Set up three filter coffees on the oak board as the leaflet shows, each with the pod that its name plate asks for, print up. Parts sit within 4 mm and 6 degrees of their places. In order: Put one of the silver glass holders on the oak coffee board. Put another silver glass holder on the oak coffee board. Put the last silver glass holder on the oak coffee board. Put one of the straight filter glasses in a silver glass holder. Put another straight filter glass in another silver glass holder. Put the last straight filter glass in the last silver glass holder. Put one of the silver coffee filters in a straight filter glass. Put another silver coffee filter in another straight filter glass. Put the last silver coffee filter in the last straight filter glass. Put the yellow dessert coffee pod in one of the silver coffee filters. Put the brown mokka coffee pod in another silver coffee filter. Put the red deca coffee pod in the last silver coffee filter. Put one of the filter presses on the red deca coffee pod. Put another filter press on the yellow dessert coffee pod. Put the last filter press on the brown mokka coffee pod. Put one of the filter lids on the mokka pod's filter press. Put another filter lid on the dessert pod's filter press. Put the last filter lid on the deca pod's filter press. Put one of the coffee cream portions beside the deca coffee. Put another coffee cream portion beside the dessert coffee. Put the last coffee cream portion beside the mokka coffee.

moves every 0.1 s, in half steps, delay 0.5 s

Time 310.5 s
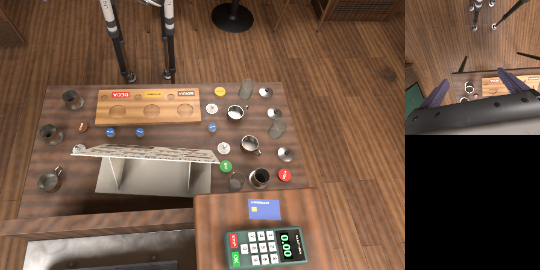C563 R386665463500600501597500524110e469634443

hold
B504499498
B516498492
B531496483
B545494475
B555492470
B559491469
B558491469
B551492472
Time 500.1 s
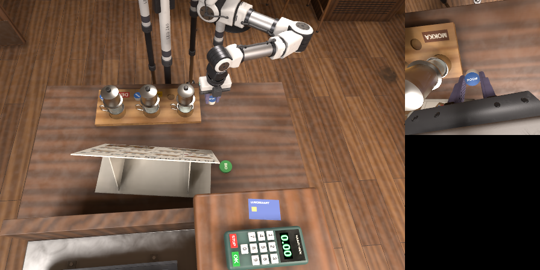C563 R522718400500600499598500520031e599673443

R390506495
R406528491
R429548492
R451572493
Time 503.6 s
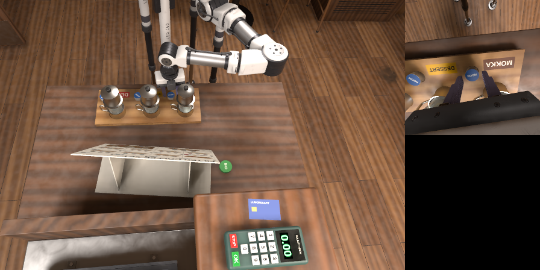C563 R481730415500600500598500521044e571668411

R497396537e488446509
R496404535
R497426526
R499450518
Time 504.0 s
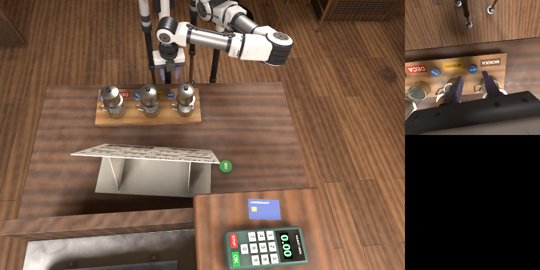C563 R480711421500600500598500521044e570659412

R500474509
hold
hold
hold
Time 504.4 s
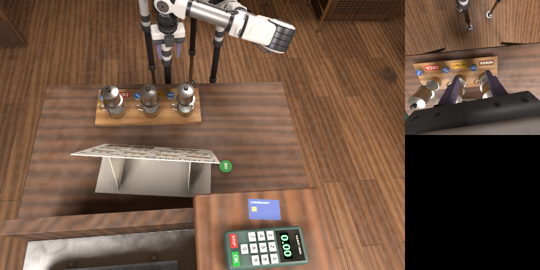C563 R480688428500600499598500521072e567646414

hold
hold
hold
hold
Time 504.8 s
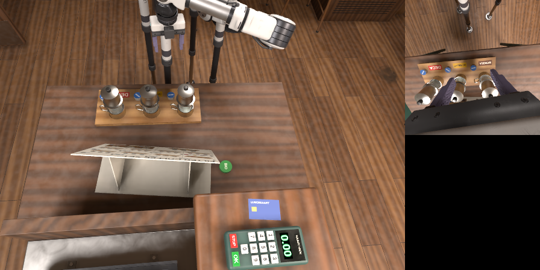C563 R480685429500600499598500521080e567644415

hold
hold
hold
hold
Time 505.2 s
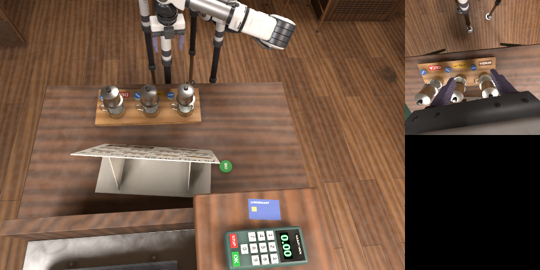C563 R480685429500600500598500521080e566644415

hold
hold
hold
hold
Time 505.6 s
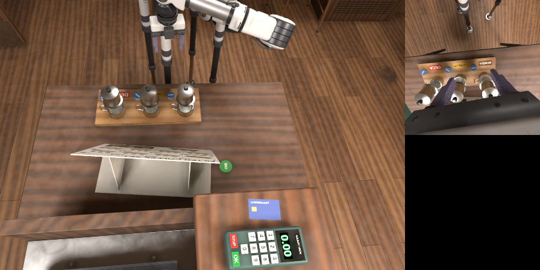C563 R480685429500600500598500521080e566644415

done
